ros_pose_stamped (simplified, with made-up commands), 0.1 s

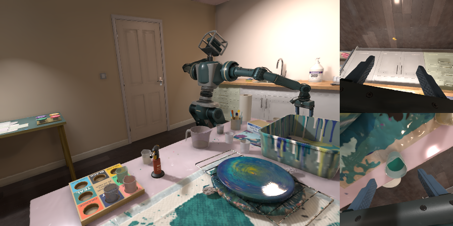R 159 -765 117, 17 -5 -98, 33 94 1, 85. L 408 246 389, 49 -13 -86, 26 97 0, 87. Base. Camera -1317 -1215 539, 54 80 -26, 81 -58 -7
right_pose: {position: {x: 0.1589, y: -0.7645, z: 0.1167}, orientation: {x: 0.166, y: 0.982, z: -0.010, w: 0.090}}
right_gripper: {position: 0.0853}
left_pose: {position: {x: 0.4081, y: 0.2457, z: 0.3891}, orientation: {x: 0.125, y: 0.957, z: -0.033, w: 0.260}}
left_gripper: {position: 0.0868}
base: {forward: 0.0000, left: 0.0000, turn_left: 0.000}

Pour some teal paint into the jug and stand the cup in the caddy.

right_pose: {position: {x: 0.1557, y: -0.7709, z: 0.1097}, orientation: {x: 0.183, y: 0.979, z: -0.016, w: 0.085}}
left_pose: {position: {x: 0.4080, y: 0.2458, z: 0.3890}, orientation: {x: 0.125, y: 0.957, z: -0.033, w: 0.260}}
base: {forward: -0.0003, left: 0.0000, turn_left: 0.000}
